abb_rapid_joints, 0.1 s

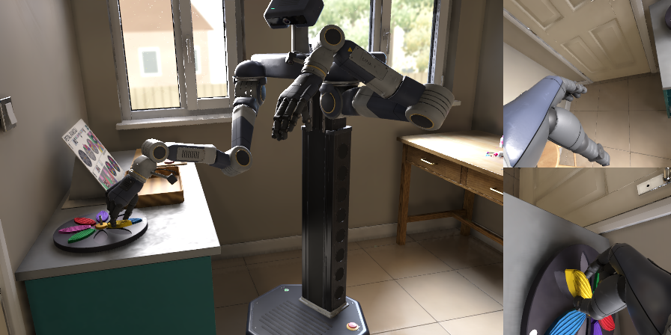R joints -29 48 38 64 -27 -60 -35, 680 -151 55, 15 -36 -92, 93 37 1, 20, tips 15 21 124, 15 69 125, 6 44 63, -10 42 56, -22 41 51. L joints 80 95 -47 116 91 -97 37, 394 298 343, 0 0 -100, -100 0 0, 96, tips 15 12 123, 21 -106 124, 4 -106 125, -13 -107 122, -28 -104 102. Torso joints 555. Base. Camera 1138 981 547, -63 -72 -28, -74 67 -4
T_ROB_R: MoveAbsJ [-29.0,48.1,37.8,64.1,-27.5,-60.4,-35.1], vmax, fine, tool0;
T_ROB_R: g_MoveTo 20.4;
T_ROB_R: Set_thumb [15.1,21.4,124.4];
T_ROB_R: Set_index [15.1,69.1,125.4];
T_ROB_R: Set_middle [6.5,44.4,62.8];
T_ROB_R: Set_ring [-10.3,42.1,56.0];
T_ROB_R: Set_little [-21.7,41.2,51.3];
T_ROB_L: MoveAbsJ [79.5,94.6,-47.0,116.1,90.6,-97.0,37.1], vmax, fine, tool0;
T_ROB_L: g_MoveTo 96.0;
T_ROB_L: Set_thumb [15.1,12.0,123.1];
T_ROB_L: Set_index [21.1,-105.7,124.2];
T_ROB_L: Set_middle [4.0,-106.2,125.3];
T_ROB_L: Set_ring [-12.5,-106.9,121.5];
T_ROB_L: Set_little [-28.1,-104.4,102.2];
Set_torso [555.3];
Set_base [0.0,0.0,0.0];

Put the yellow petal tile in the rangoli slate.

T_ROB_R: MoveAbsJ [-28.9,47.9,37.8,63.8,-27.4,-60.0,-34.9], vmax, fine, tool0;
T_ROB_R: g_MoveTo 4.8;
T_ROB_R: Set_thumb [16.6,37.2,120.7];
T_ROB_R: Set_index [17.2,52.9,121.3];
T_ROB_R: Set_middle [6.5,44.5,62.8];
T_ROB_R: Set_ring [-10.0,42.1,56.2];
T_ROB_R: Set_little [-21.2,40.9,52.0];
Set_base [0.0,-0.1,0.0];
